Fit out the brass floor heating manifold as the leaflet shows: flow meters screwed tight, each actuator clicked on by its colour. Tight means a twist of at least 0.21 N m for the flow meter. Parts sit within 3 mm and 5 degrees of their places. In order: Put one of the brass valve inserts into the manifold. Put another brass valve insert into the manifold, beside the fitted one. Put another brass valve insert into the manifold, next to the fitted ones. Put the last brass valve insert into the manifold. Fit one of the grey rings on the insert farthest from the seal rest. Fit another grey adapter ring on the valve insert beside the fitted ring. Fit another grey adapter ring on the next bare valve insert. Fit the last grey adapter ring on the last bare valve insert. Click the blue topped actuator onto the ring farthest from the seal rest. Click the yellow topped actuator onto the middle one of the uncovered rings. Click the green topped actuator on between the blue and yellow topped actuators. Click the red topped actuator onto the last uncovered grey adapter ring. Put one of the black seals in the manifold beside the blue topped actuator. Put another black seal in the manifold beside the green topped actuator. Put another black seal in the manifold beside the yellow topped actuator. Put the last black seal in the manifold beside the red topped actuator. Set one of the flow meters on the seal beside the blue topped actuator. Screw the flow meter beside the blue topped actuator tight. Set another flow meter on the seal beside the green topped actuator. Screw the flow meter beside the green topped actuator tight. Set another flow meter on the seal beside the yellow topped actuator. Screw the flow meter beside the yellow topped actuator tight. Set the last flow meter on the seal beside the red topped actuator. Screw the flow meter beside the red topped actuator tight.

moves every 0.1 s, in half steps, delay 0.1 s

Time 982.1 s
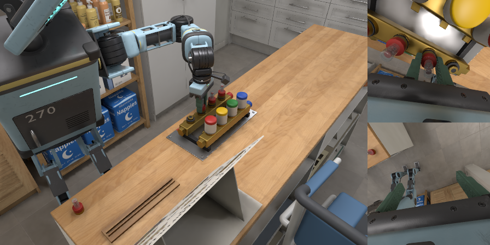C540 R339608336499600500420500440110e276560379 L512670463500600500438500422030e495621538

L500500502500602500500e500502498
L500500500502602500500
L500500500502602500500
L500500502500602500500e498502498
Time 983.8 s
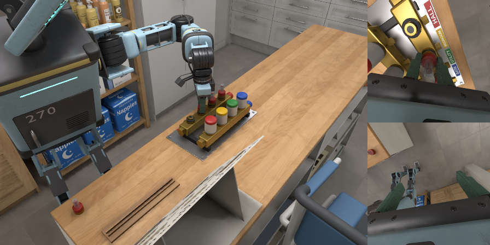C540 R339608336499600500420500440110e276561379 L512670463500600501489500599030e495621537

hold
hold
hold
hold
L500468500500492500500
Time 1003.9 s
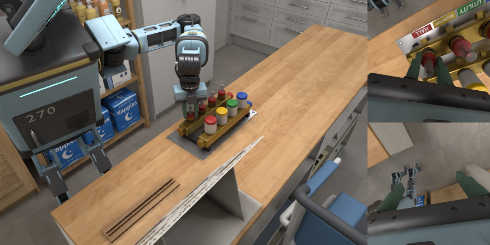C540 R339608336499600500420500440110e276561379 L502669451501600500599499516030e502617528

hold
hold
hold
L500500500500492500500
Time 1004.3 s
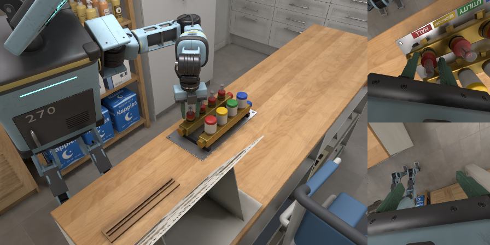C540 R339608336499600500420500440110e276561379 L502669451501600500599499516041e502617528

L500500500500454500500
L500500500500414500500
L500500500500394500500
L500500500500390500500
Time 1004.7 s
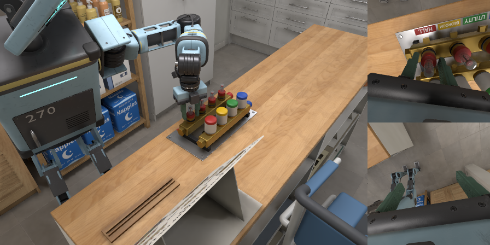C540 R339608336499600500420500440110e276561379 L502669451501600500583499556041e502617528

L500500500500390500500
L500500500500390500500
L500500500500390500500
L500500500500390500500
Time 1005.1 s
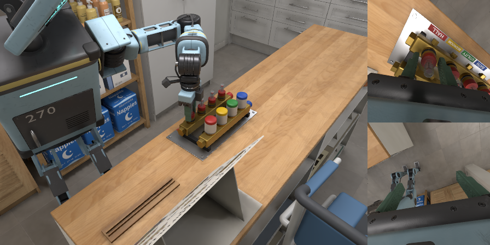C540 R339608336499600500420500440110e276561379 L502669451500600500515500599041e502617528

L500500500500390500500
L500500500500390500500
L500500500500390500500
L500500500500390498500
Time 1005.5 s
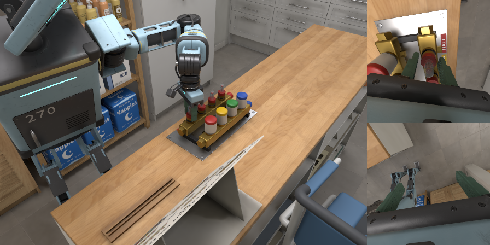C540 R339608336499600500420500440110e276561379 L502669451500600500438500578041e502617528

L500500500500390498500
L500500500500392500500
L500500500500392500500
L500500500500390500500
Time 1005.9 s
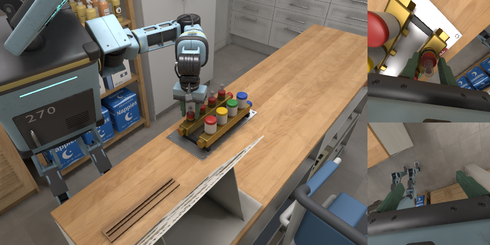C540 R339608336499600500420500440110e276561379 L502669451501600500400501508041e502617528

L500500500500390500500
L500500500500390500500
L500500500500390500500
L500500500500390500500
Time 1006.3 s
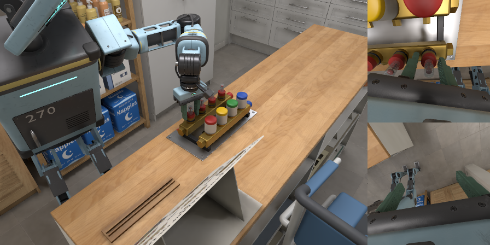C540 R339608336499600500420500440110e276561379 L502669451500600500426500432041e502616528

L500500500500390500500
L500500500502390500500
L500500500502390500500
L500500500500390498500
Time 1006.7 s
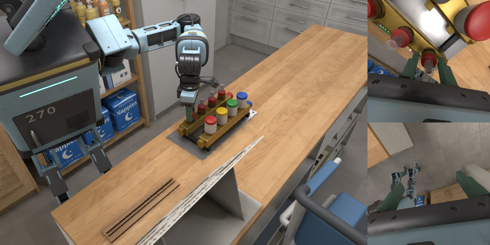C540 R339608336499600500420500440110e276561379 L502669451500600501500501400041e502617528

L500500500500392498500
L500500500500392500500
L500500500500390500500
L500500500500398500500
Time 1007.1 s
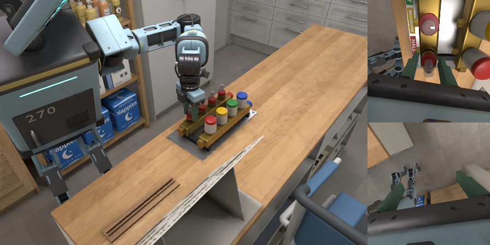C540 R339608336499600500420500440110e276561379 L502669451501600500580500440041e502617528

L500500500500436500500
L500500500500476500500
hold
L500500500500500500460
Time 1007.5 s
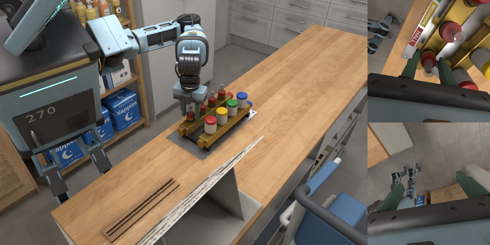C540 R339608336499600500420500440110e276561379 L502669451501600500594499465041e502616528

hold
hold
hold
L500500500500508500500
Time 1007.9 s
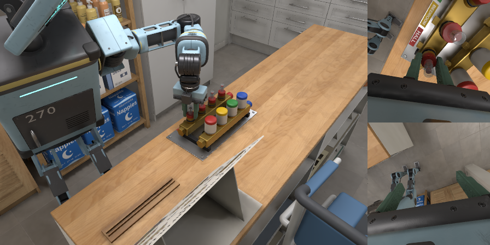C540 R339608336499600500420500440110e276561379 L502669451501600500594500465030e502616528

L500500500500546500500
L500500500500588500500
L500500500500606500500
L500500500500610500500
